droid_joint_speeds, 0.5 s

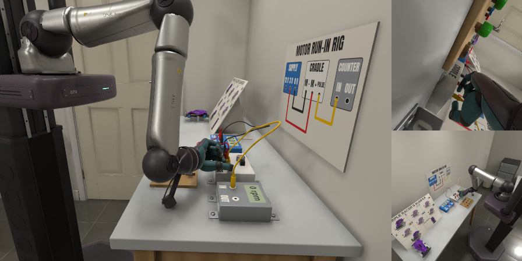R joints -7 83 -25 94 -62 -99 -71, 558 92 57, 86 47 -20, -49 87 -6, 12, tips 16 27 107, 18 65 108, 7 44 66, -10 42 57, -22 41 52. Torso joints 781. Base. Camera 628 -470 315, -29 92 -28, 95 30 1

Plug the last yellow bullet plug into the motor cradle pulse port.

[0.21, -0.38, 0.03, 0.51, -0.38, -0.04, -0.25, 0.87, 0.000, 0.000, 0.000, 0.001, -0.002, 0.000, 0.000, 0.000, 0.009, 0.000, 0.001, 0.009, 0.001, 0.000, 0.011, -0.002, 0.000, 0.000, 0.000]
